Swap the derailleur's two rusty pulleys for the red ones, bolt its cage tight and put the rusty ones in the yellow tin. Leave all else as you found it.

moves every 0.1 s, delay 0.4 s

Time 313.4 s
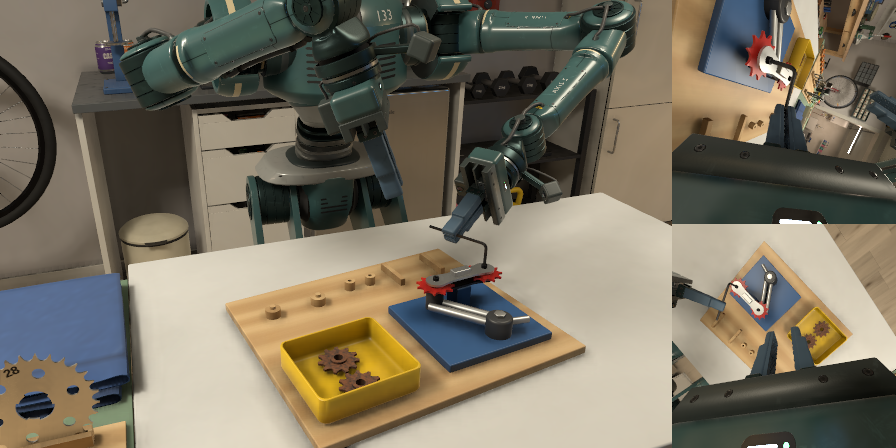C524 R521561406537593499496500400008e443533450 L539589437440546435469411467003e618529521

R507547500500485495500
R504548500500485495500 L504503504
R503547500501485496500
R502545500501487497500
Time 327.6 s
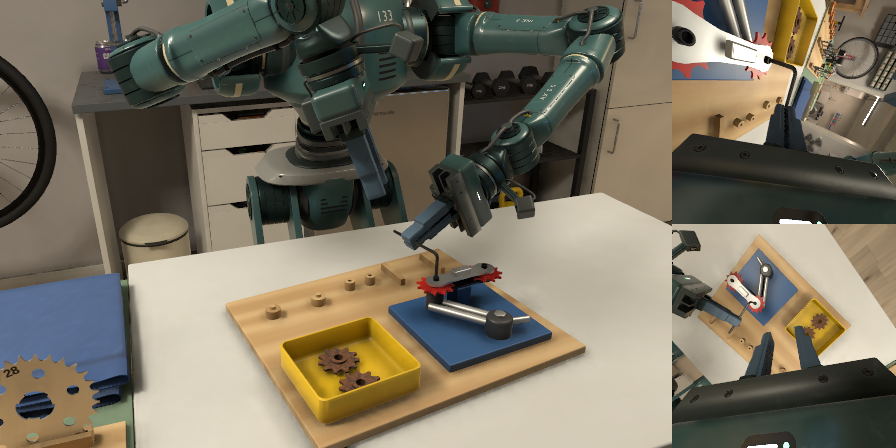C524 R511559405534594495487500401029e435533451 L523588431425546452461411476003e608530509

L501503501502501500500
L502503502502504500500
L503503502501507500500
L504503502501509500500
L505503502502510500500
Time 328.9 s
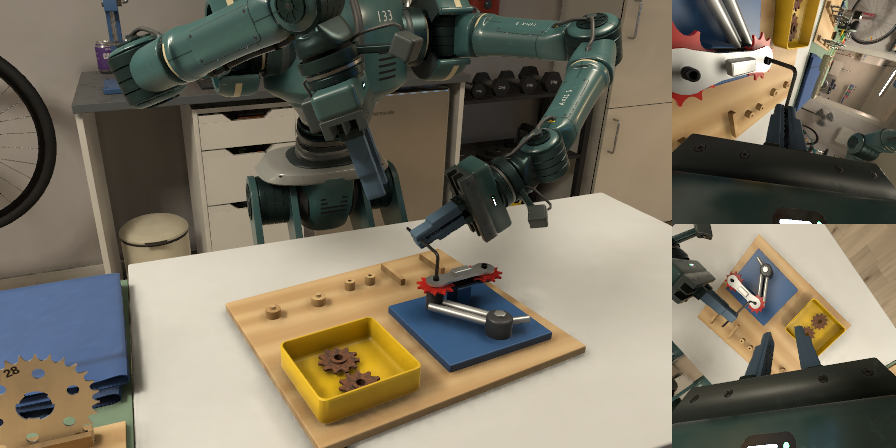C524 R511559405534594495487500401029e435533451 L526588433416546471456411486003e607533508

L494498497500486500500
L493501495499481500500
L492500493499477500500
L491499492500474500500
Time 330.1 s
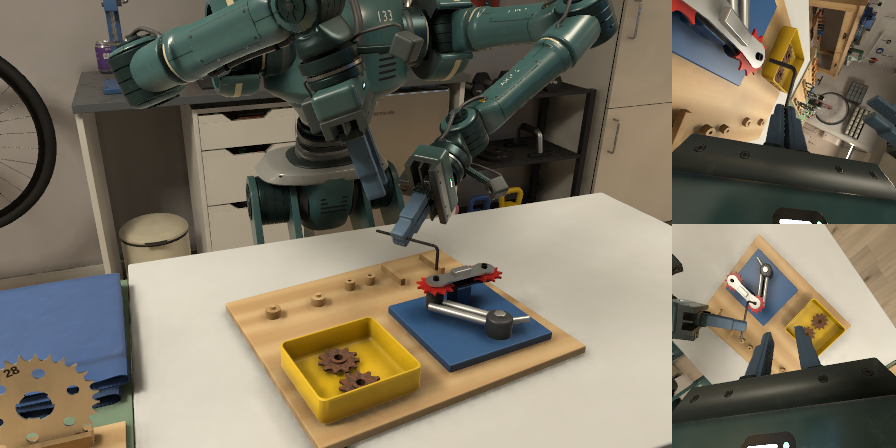C524 R511559405534594495487500401029e435533451 L519585426458546422479411459003e596521501

L500500498500496500500
L500500499
hold
hold
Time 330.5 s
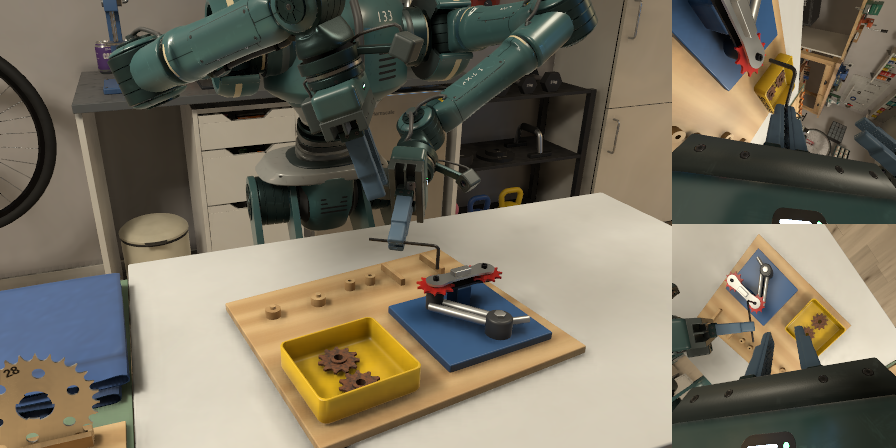C524 R511559405534594495487500401029e435533451 L518584422481547414490412454003e586520496

hold
hold
L500505501500500496500
L499509501499501493500
L499509500499501493500
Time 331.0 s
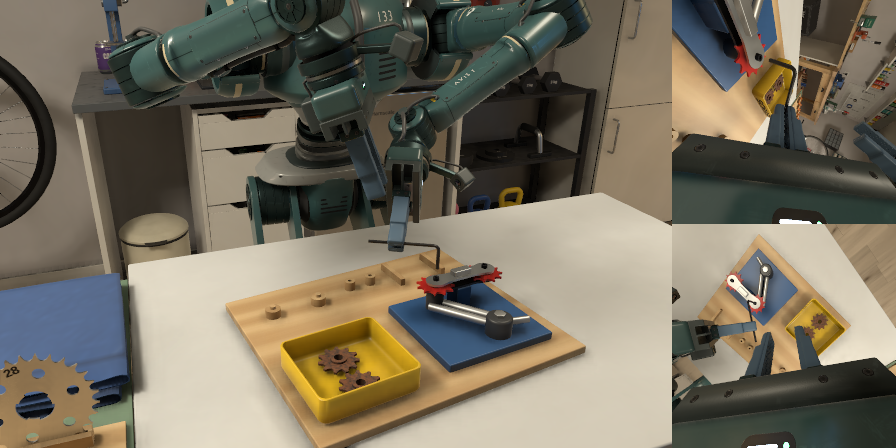C524 R511559405534594495487500401029e435533451 L518584421483547413491412454003e586520495

L499508500499501494500
L499506501499500496500
L500504501
L500503500
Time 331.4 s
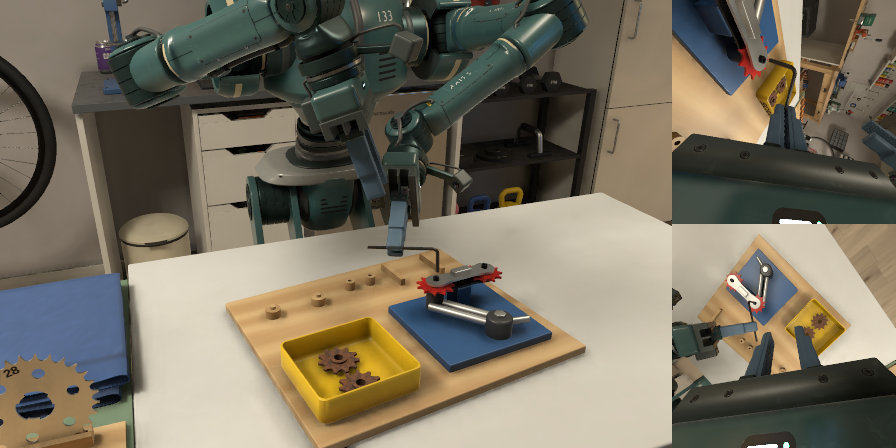C524 R511559405534594495487500401029e435533451 L518587422486547413484412455003e583521494

L500502500
L499502500
L498502500
L498502501501500501500
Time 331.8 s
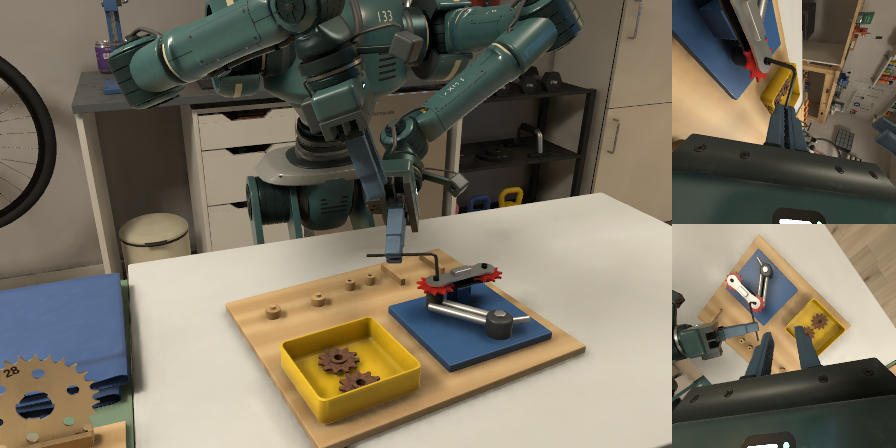C524 R511559405534594495487500401029e435533451 L518589422487547413481412456003e582522493

L498500501501501503500
L501498500502500508500
L502497500503500512500
L502498500
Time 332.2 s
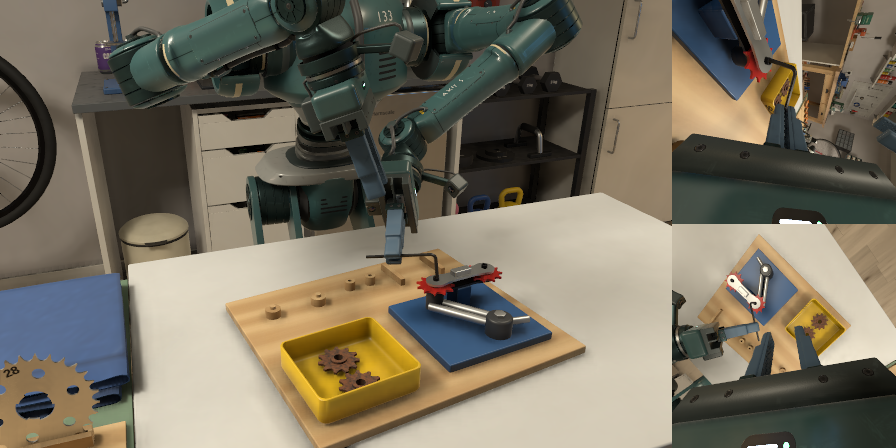C524 R511559405534594495487500401029e435533451 L517590422488547412481412456003e581522493

L501501500501500503500
hold
L500502500501500501500
hold
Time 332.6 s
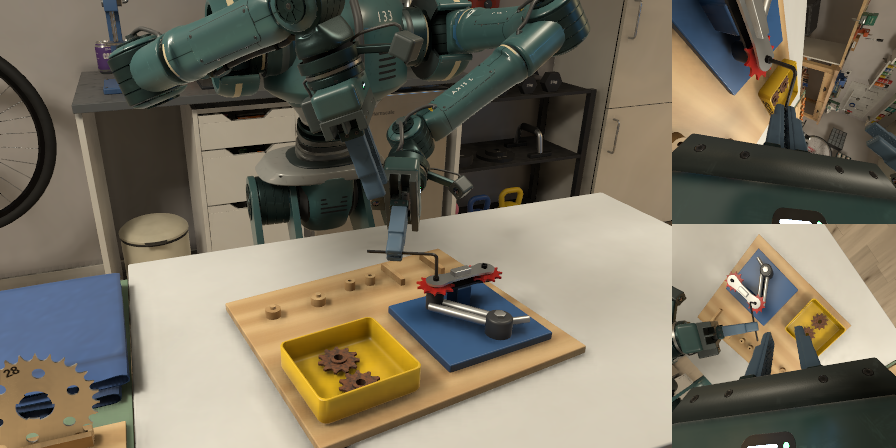C524 R511559406534594495487500401029e435533451 L518588422482547413490412454003e586523495

L500502500501501501500
L501503502501504501500
L501503503501508501500
L501503505501510501500
L502503506501510501500
L502503506501510501500e512499507
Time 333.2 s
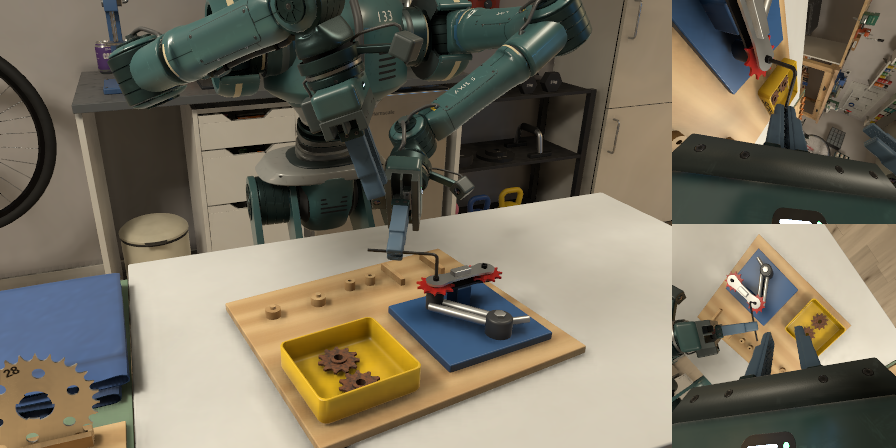C524 R511559405534594495487500401029e435533451 L518588422481547414490412454003e588523496

L502503505501509500500
L501503503502505500500
L501503501
hold
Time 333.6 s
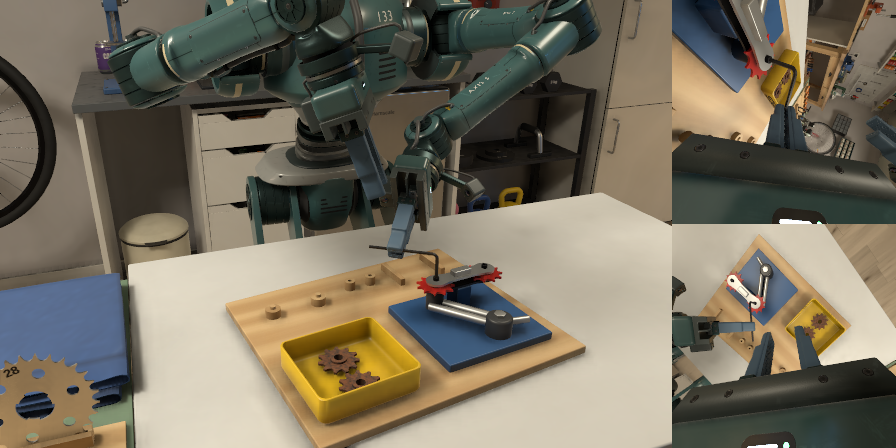C524 R511559405534594495487500401029e435533451 L518588424468546417484411457003e593523499

hold
L501500500
L501498500
L501496500
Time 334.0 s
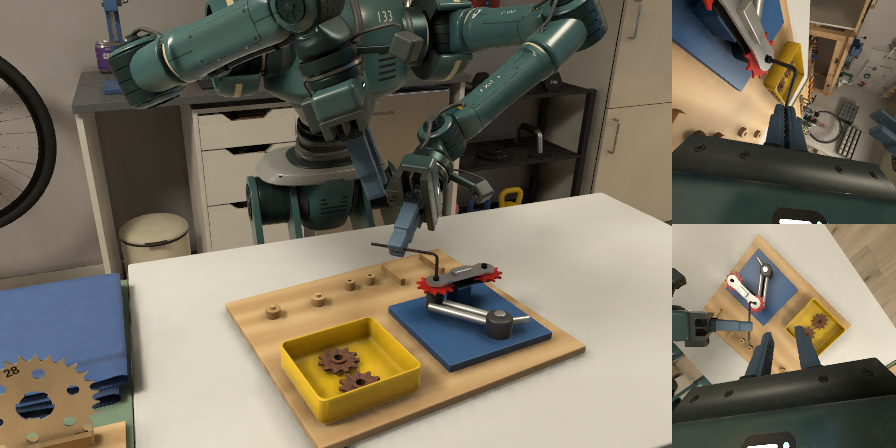C524 R511559405534594495487500401029e435533451 L519588425463547420480412458003e594522500

L501495500
L500496500
hold
hold
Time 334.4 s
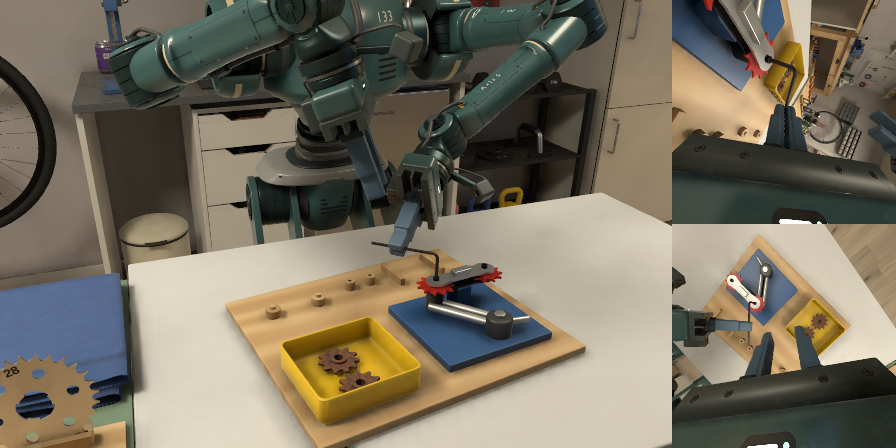C524 R511559405534594495487500401029e435533450 L519587425463548420481412456003e595521500

hold
L500499498499496500500
L499497496500492500500
L498497495500490500500
L499497495500489500500
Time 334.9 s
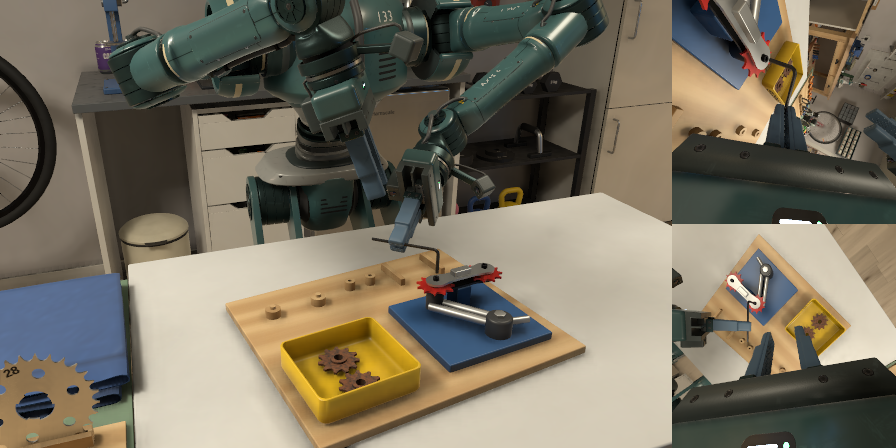C524 R511559405534594495487500401029e435533450 L519586425463548420481412456003e595520500

L500498495500490500500
L499498496500492500500
L499499497500495500500
L500499499500497500500
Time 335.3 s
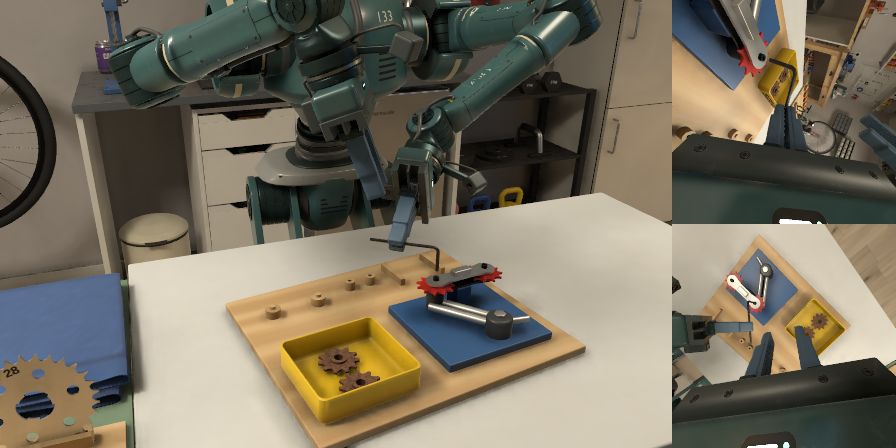C524 R511559405534594495487500401029e435533451 L518585423474547416487412454003e590520497

hold
hold
hold
L499505500499502496500
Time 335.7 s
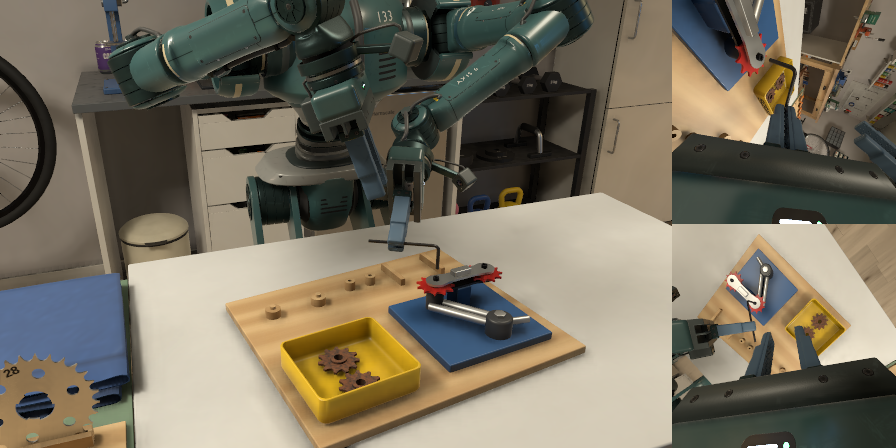C524 R511559405534594495487500401029e435533451 L518585422482547414492412453003e587520496

L498509500499503493500
L499510500499501493500e490498496
L500508500499500494500
L499506500499500496500
L500504500
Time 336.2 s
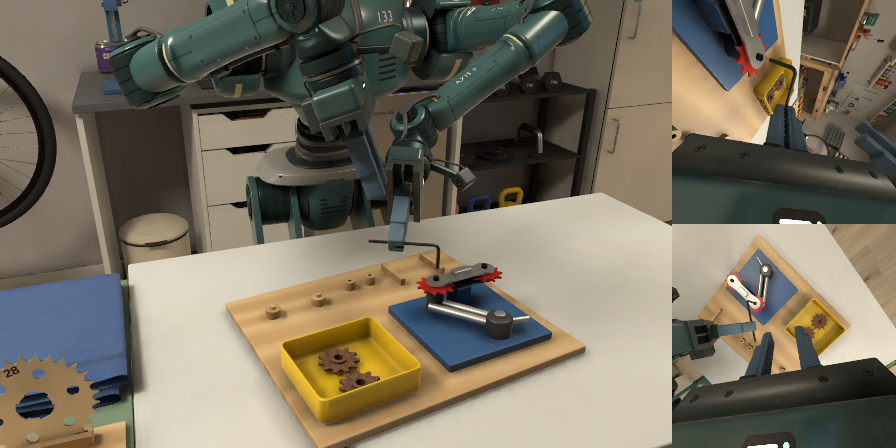C524 R511559405534594495487500401029e435533451 L518586422482548414487412454003e585520495

L500503500
L500503500
L499503500
L498503501
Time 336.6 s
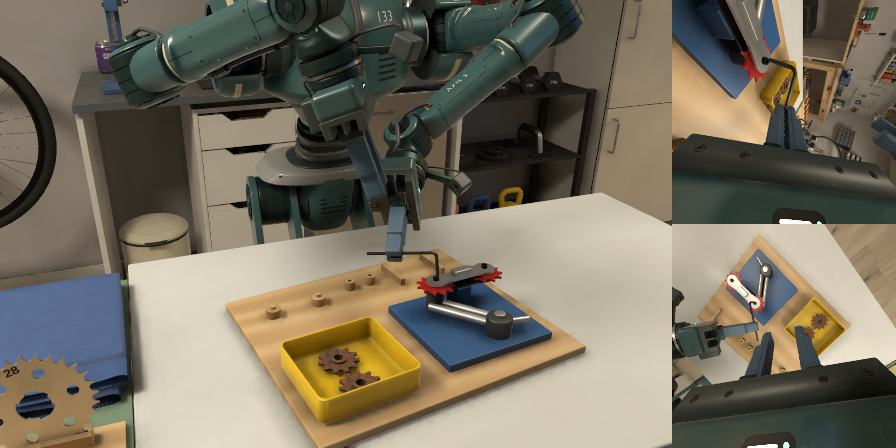C524 R511559405534594495487500401029e435533451 L518589422485548413481413455003e582520494

L497502501
L497501501501501503500
L500499500502500508500
L502497500503500512500
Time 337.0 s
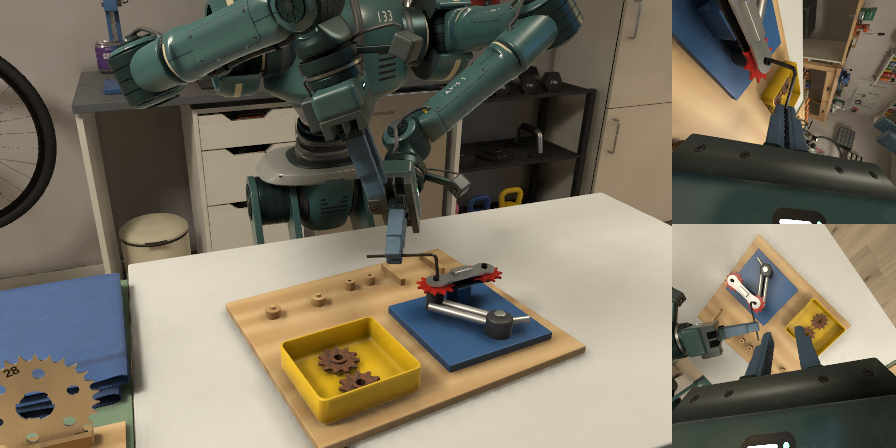C524 R511559405534594495487500401029e435533451 L518589422486547413480412456003e582521494

L502499500503501509500
hold
hold
L501503502501504501500
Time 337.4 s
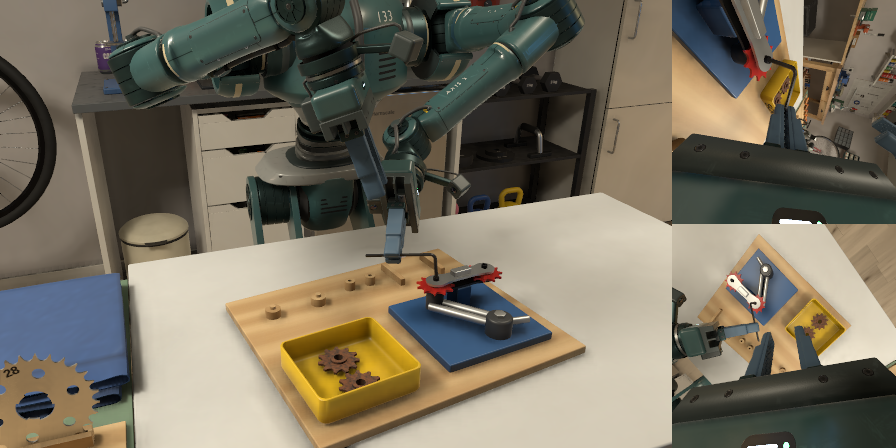C524 R511559406534594495487500401029e435533451 L518589422483547413486412455003e585522495

L501504504501508501500
L501504505501510501500
L501504506501510501500
L501503505502510501500
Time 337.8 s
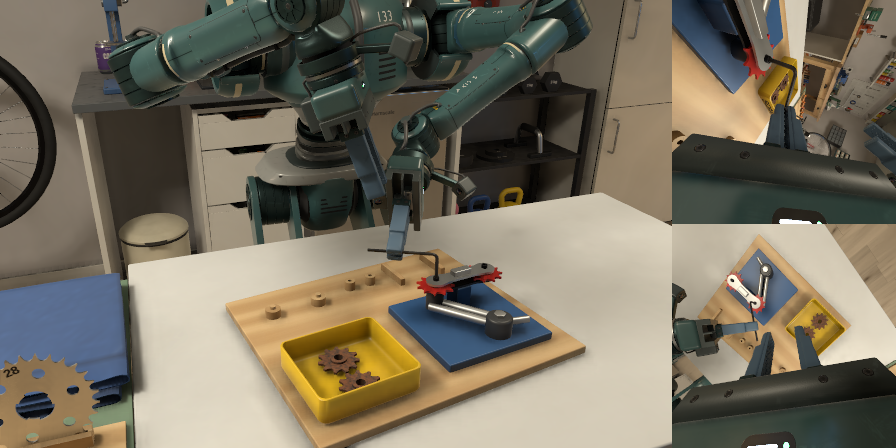C524 R510559405534594495487500401029e435533451 L518588422478547415489412454003e587522496

L502503505502509501500
L502503503502506501500
L501504502
hold
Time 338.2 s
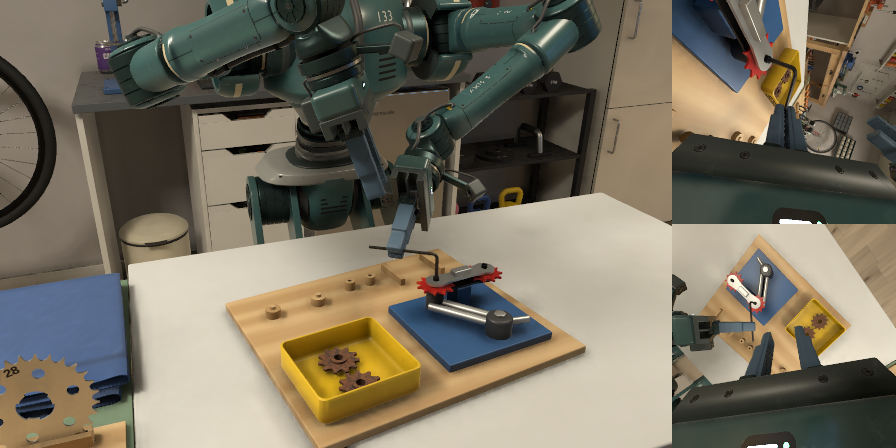C524 R511559405534594495487500401029e435533451 L518588424467546418483411457003e593523499

hold
L502503503501504501500
L503503505501508501500
L503503505502509501500
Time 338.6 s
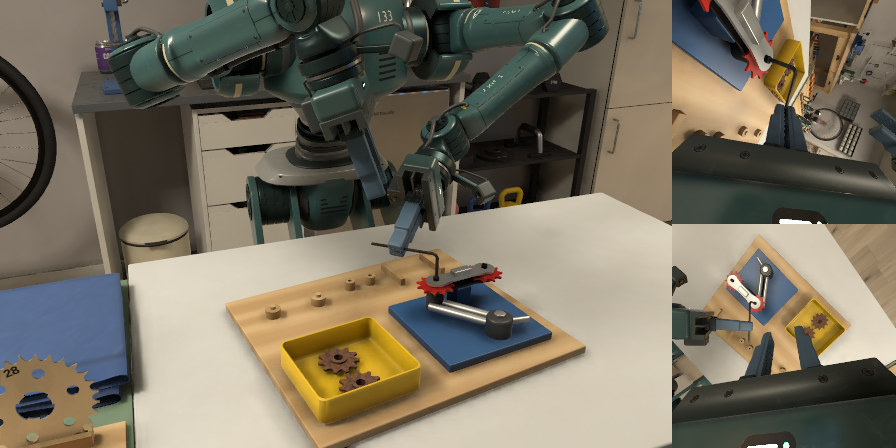C524 R511559405534594495487500401029e435533451 L519588425461547421480412458003e595523500

L502503505502510500500
L502503505502510500500
L503503505501509501500
L503502503501505501500
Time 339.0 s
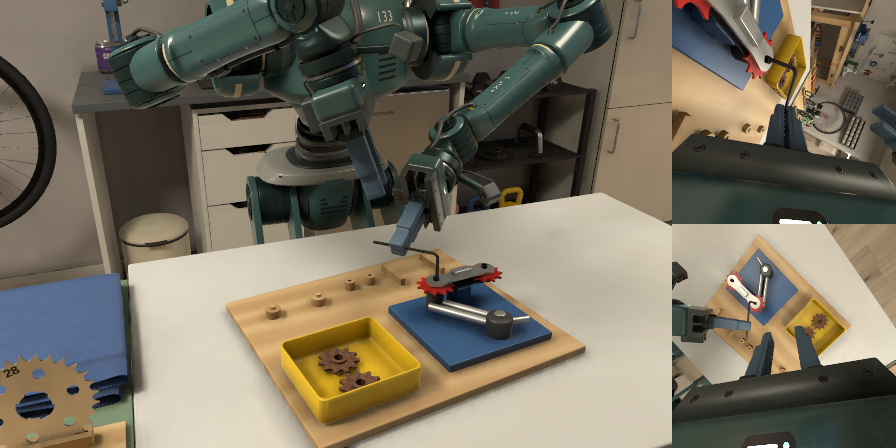C524 R511559406534594495487500401029e435533451 L519588426453547425476412460003e599524502

hold
hold
L502503502501504500500
L503503504501509500500
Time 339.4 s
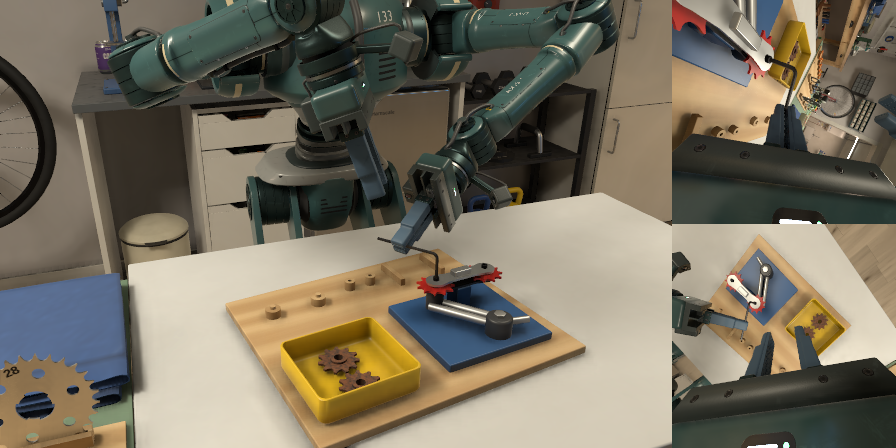C524 R511559406534594495487500401029e435533451 L520588428444547431471412463003e602525505

L504503504501510500500
L504503503502509500500
L504503503502509500500
L504502503501509500500
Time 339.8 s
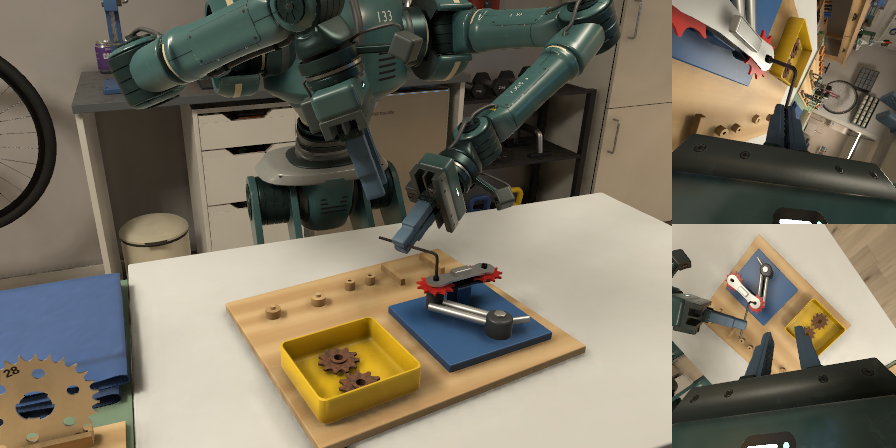C524 R511559406534594495487500401029e435533451 L521588429439547437468412466003e604526506

L503501502500506500500
hold
hold
L502501501501504500500
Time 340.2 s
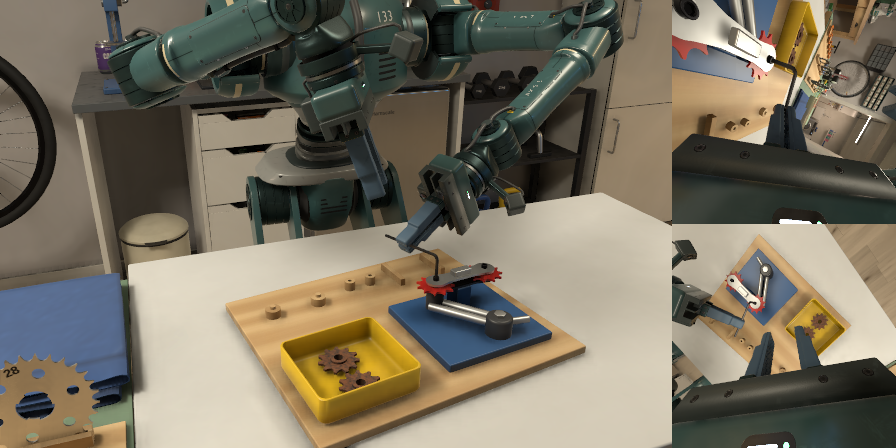C524 R511559405534594495487500401029e435533451 L522589430431548445464412469003e606528507

L504502503501509500500
L505502503500511500500
L505502503500510500500
L504502502501507500500
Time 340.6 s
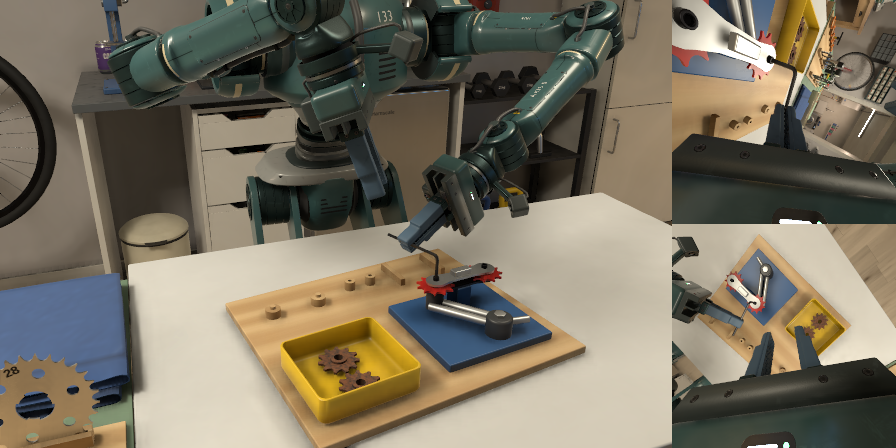C524 R511559405534594495487500401029e435533451 L522589430429548448462412471003e607528508

L503502501
hold
hold
L504502502500504499500
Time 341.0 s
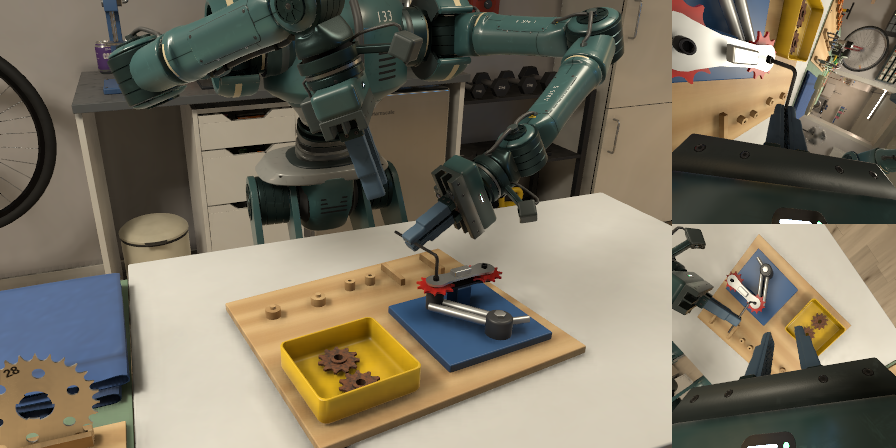C524 R511559405534594495487500401029e435533451 L524589432422547459459412476003e608531508

L507502503500508499500
L506502503500506500500
hold
hold
L506502502501505499500
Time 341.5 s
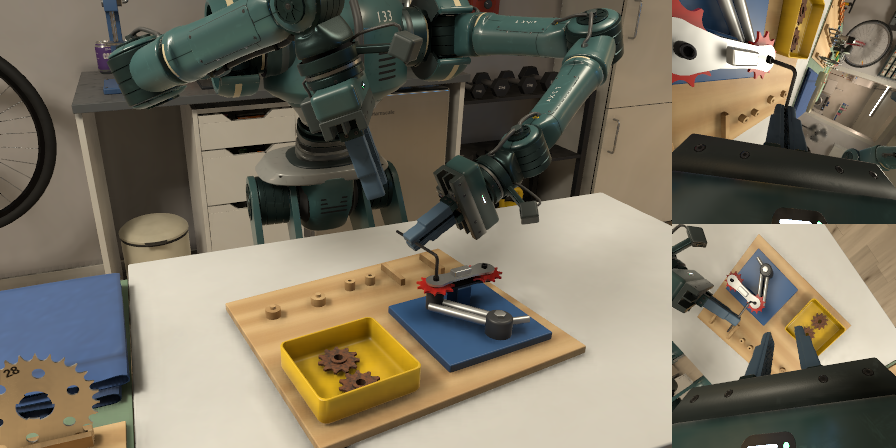C524 R510559405534594495487500401029e435533451 L524589432420547463458412478003e608532508

L508502503501509499500
L508502502
hold
L505502501500500499500
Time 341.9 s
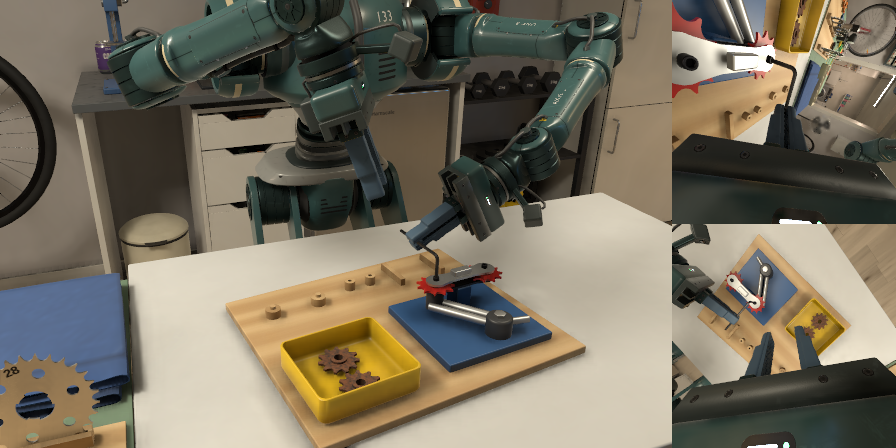C524 R510559405534594495487500401029e435533451 L525589432418547466457412480003e607533508

hold
hold
L507502501500503499500
L508502502500505499500
L508502502
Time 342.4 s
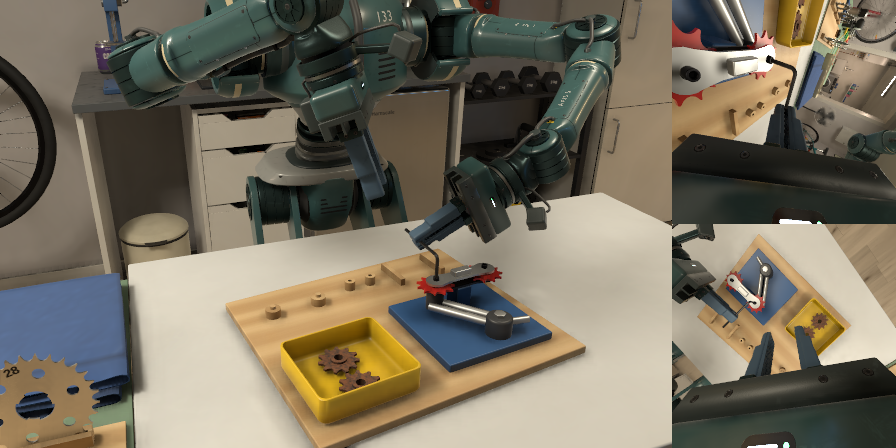C524 R510559405534594495487500401029e435533451 L526589433416547473456412484003e607534508

L507502501500501499500
hold
L506502501
hold
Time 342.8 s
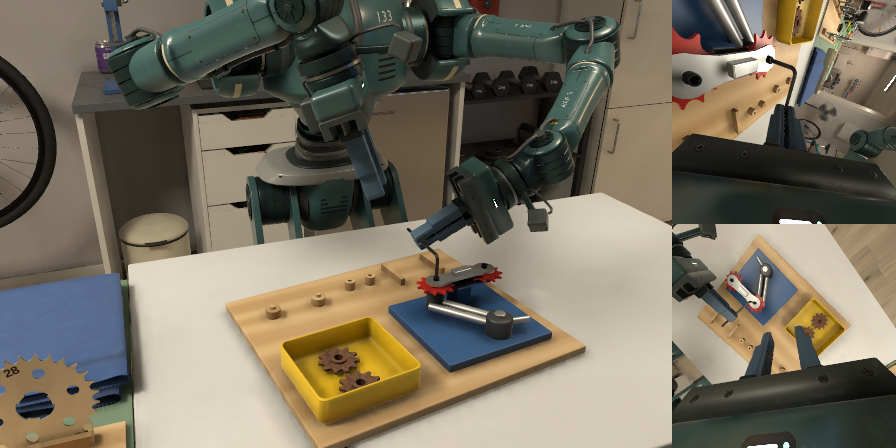C524 R510559405534594495487500401029e435533451 L527589433415547477455412486003e606534507

L508502501501503499500
L509502501501506499500
L508502501
hold
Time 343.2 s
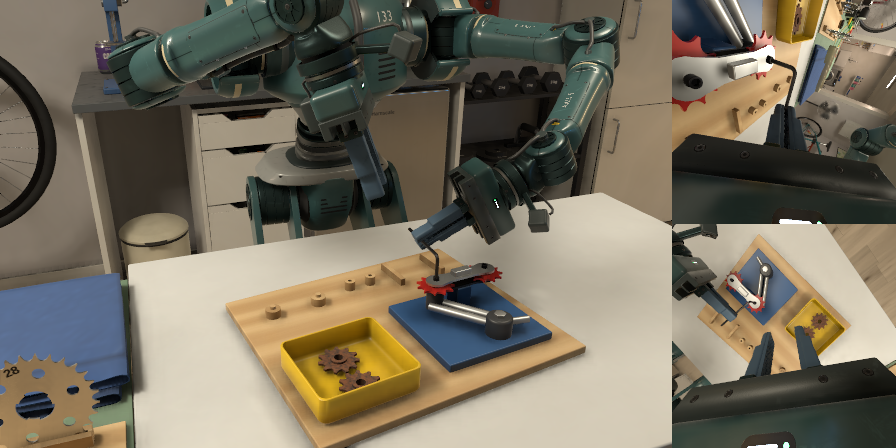C524 R510559405534594495487500401029e435533451 L527589433415547477455412486003e606534507

hold
L509502501500503499500
L511502501500506499500
hold
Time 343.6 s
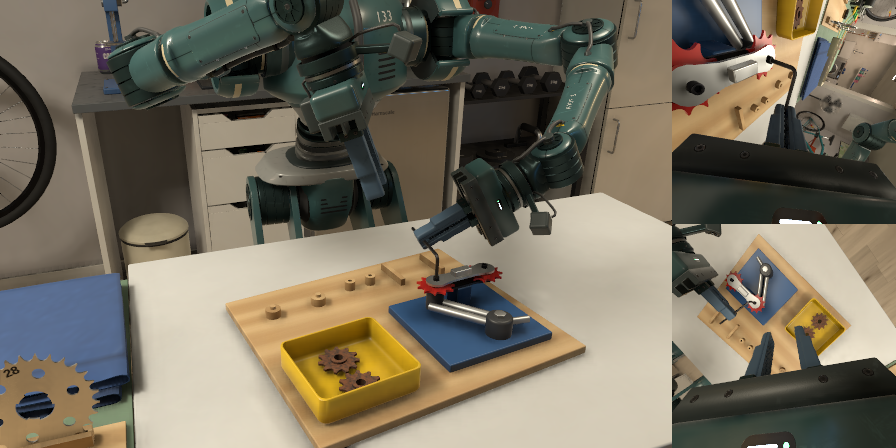C524 R510559405534594495487500401029e435533451 L527588434414547482454412488003e605535506

hold
hold
L510502500500503499500
L511502500500506499500
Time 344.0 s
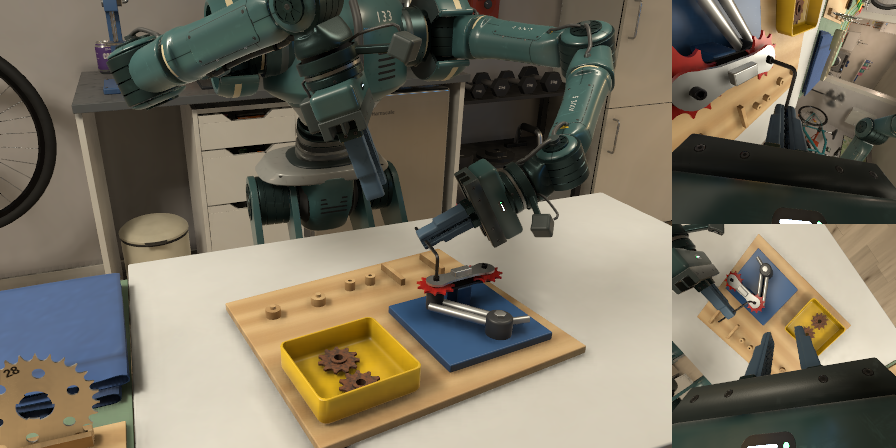C524 R510559405534594495487500401029e435533451 L528589434413547488453412491003e604536505

L510502500
L510502500500501499500
hold
hold
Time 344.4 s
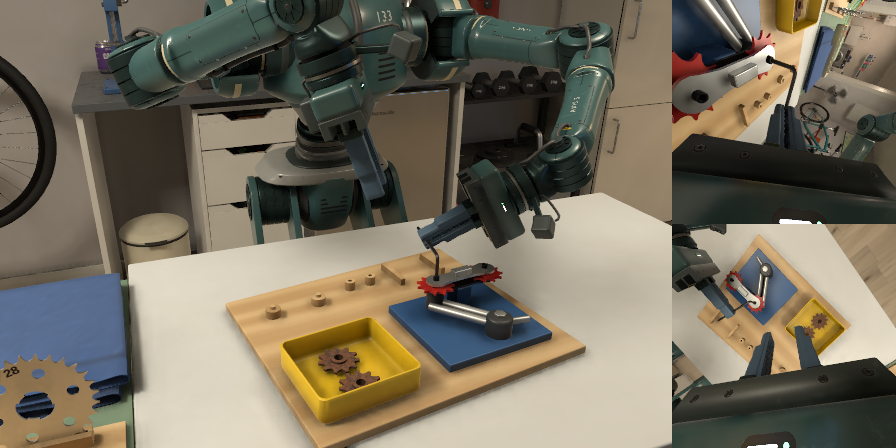C524 R510559405534594495487500401029e435533451 L529588434412547492453412494003e602537504

L503502499499494499500
L497501498499489498500
L496501498500490499500
L496500498500493500500
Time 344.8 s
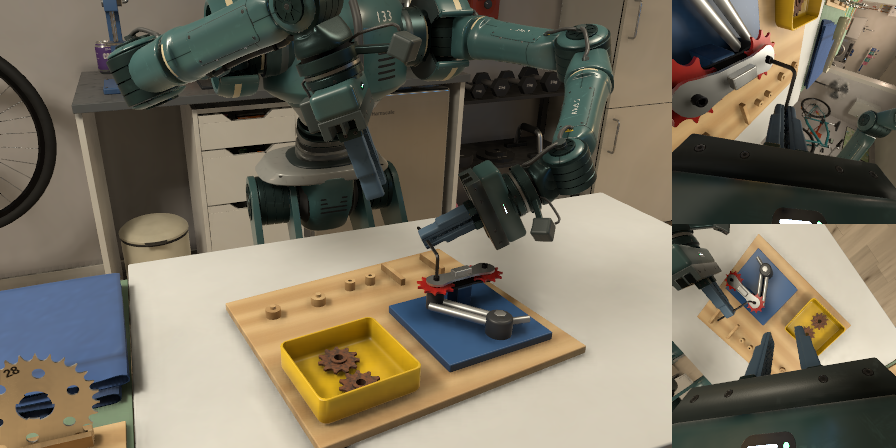C524 R510559405534594495487500401029e435533451 L529588434412547494454412494003e602537504

hold
hold
L499498499
L499496499
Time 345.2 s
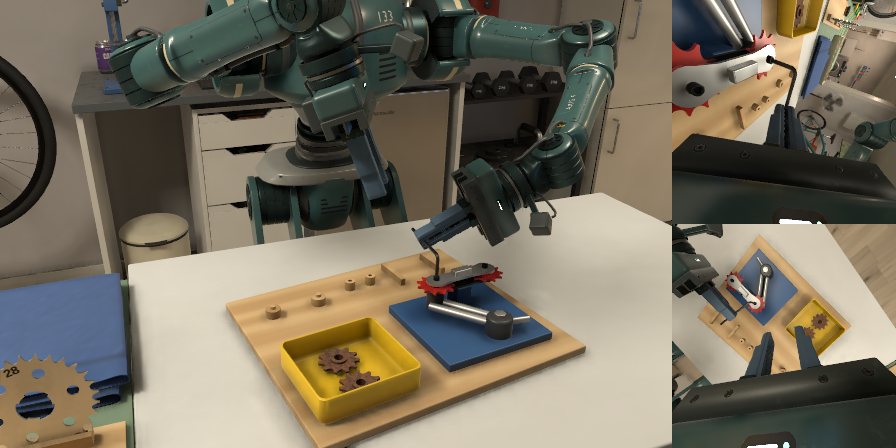C524 R511559406534594495487500401029e435533450 L527589434414547482454412488003e605535506

L499494499
L499494500499500500500
hold
hold
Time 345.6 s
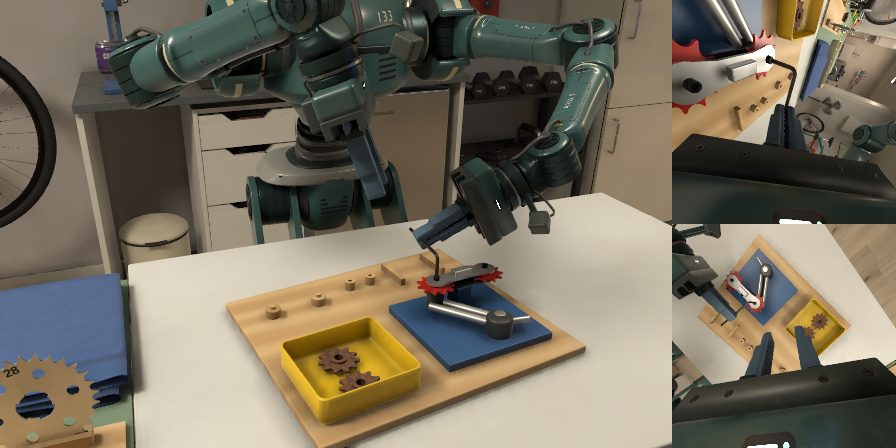C524 R511559405534594495487500401029e435533450 L527588433414548481454412487003e605534506

hold
L500496500500499500500
L501493499500497500500
L503491499500492500500
L505491501500487500500
